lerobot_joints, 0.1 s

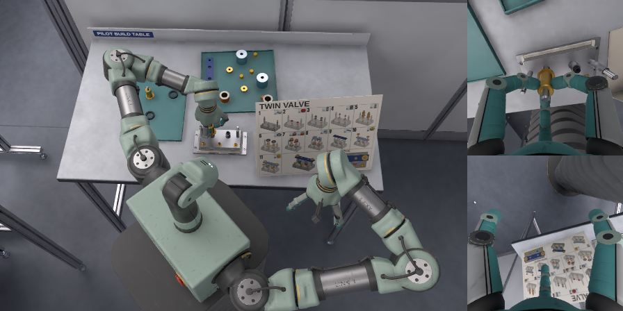R joints 104 37 -77 127 -111 124 140, 356 -140 289, 0 0 -100, 0 100 0, 142, tips 0 -82 147, 71 41 147, -71 41 147. L joints 96 75 -108 133 -128 96 5, 338 350 98, 1 2 -100, 91 -42 0, 18, tips 0 19 132, 14 -9 132, -14 -8 132. Torso joints 442. Base. Camera -85 -329 1436, 28 36 -89, 77 -64 -2
{"right_j1.pos": 104.2, "right_j2.pos": 37.3, "right_j3.pos": -77.3, "right_j4.pos": 127.0, "right_j5.pos": -111.1, "right_j6.pos": 123.9, "right_j7.pos": 139.7, "right_grip.pos": 100, "right_thumb_x.pos": 0.0, "right_thumb_y.pos": -81.8, "right_thumb_z.pos": 146.7, "right_index_x.pos": 70.7, "right_index_y.pos": 40.8, "right_index_z.pos": 146.7, "right_middle_x.pos": -70.7, "right_middle_y.pos": 40.8, "right_middle_z.pos": 146.7, "left_j1.pos": 96.0, "left_j2.pos": 74.7, "left_j3.pos": -108.5, "left_j4.pos": 133.2, "left_j5.pos": -128.4, "left_j6.pos": 96.4, "left_j7.pos": 5.4, "left_grip.pos": 13, "left_thumb_x.pos": 0.0, "left_thumb_y.pos": 18.8, "left_thumb_z.pos": 131.8, "left_index_x.pos": 14.3, "left_index_y.pos": -8.9, "left_index_z.pos": 132.2, "left_middle_x.pos": -13.7, "left_middle_y.pos": -7.8, "left_middle_z.pos": 132.1, "t1.pos": 441.8, "forward.pos": 0.0, "left.pos": 0.0, "turn_left.pos": 0.0}

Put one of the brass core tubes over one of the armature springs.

{"right_j1.pos": 104.2, "right_j2.pos": 37.3, "right_j3.pos": -77.2, "right_j4.pos": 127.1, "right_j5.pos": -111.1, "right_j6.pos": 123.9, "right_j7.pos": 139.7, "right_grip.pos": 100, "right_thumb_x.pos": 0.0, "right_thumb_y.pos": -81.8, "right_thumb_z.pos": 146.7, "right_index_x.pos": 70.7, "right_index_y.pos": 40.8, "right_index_z.pos": 146.8, "right_middle_x.pos": -70.7, "right_middle_y.pos": 40.8, "right_middle_z.pos": 146.8, "left_j1.pos": 94.7, "left_j2.pos": 74.2, "left_j3.pos": -109.0, "left_j4.pos": 133.1, "left_j5.pos": -129.9, "left_j6.pos": 95.6, "left_j7.pos": 6.5, "left_grip.pos": 2, "left_thumb_x.pos": 0.0, "left_thumb_y.pos": 12.2, "left_thumb_z.pos": 128.2, "left_index_x.pos": 3.7, "left_index_y.pos": -2.8, "left_index_z.pos": 125.3, "left_middle_x.pos": -4.1, "left_middle_y.pos": -4.3, "left_middle_z.pos": 126.8, "t1.pos": 441.8, "forward.pos": 0.0, "left.pos": 0.0, "turn_left.pos": 0.0}
